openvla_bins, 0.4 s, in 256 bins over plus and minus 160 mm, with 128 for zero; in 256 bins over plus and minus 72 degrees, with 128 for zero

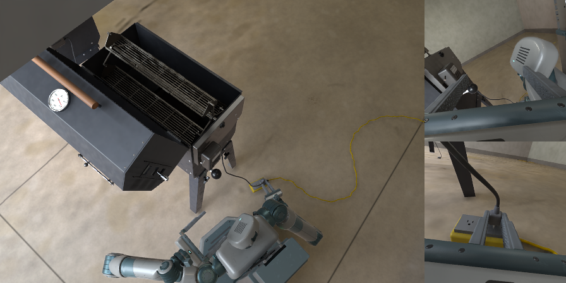R 387 305 2396, -43 -66 62, 90 -39 21, 27. L 5 365 1358, 68 -57 47, 65 76 -2, 128. Camera 2349, 2 -44 -90

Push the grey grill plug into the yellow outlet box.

128 131 133 128 128 128 0 128 128 128 128 128 128 255
